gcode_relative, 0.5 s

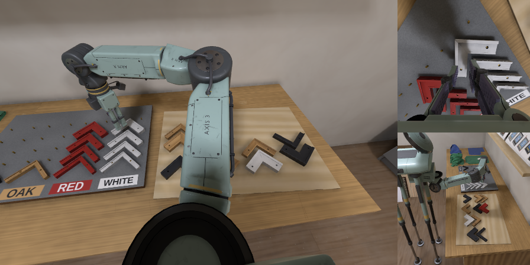R 705 247 76, 0 0 -100, -70 -72 0, 24. Base. Head -8 50. Camera 232 -11 526, 64 -9 -77, -14 -99 0

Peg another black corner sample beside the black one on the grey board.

G91 G1 X-20.5 Y-111.0 Z6.0 A0.1 B-0.3 C26.4 S24.4
